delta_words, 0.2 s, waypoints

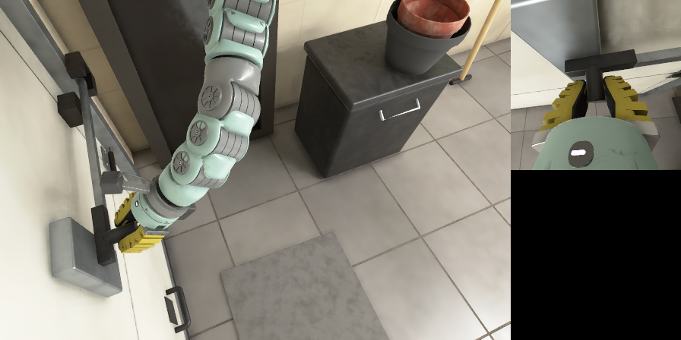R -209 484 174, -71 64 -28, -37 0 93, 21. Camera 1293, 0 86 52, 100 0 0

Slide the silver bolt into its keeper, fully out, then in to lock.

R left 6 down 1 away 9 tipaway 0 close 14
